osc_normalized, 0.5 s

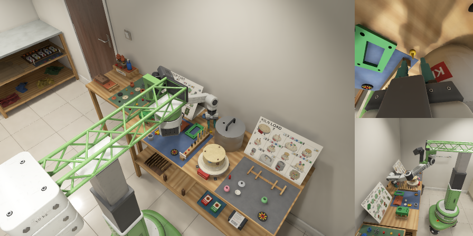R 830 58 867, -17 -17 -97, 71 -71 0, 35. Base. Camera -303 -682 2305, 51 49 -71, 67 -74 -4

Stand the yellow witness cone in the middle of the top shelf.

[-0.011, 0.005, -0.237, 0.000, 0.000, 0.000, 0.25, 0.000, 0.000, 0.000]
